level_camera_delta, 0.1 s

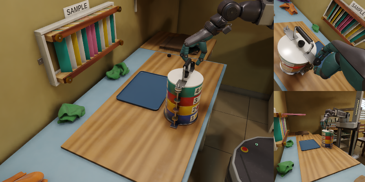R 218 415 778, 0 99 -13, -99 2 13, 26, tips 14 26 121, 24 67 123, 6 67 122, -8 28 67, -17 31 57. Base. Camera 640, -1 58 81, 100 2 0

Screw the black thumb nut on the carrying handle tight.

R499500501498441501495t501504501i499498500m500498501r499503511l499501513
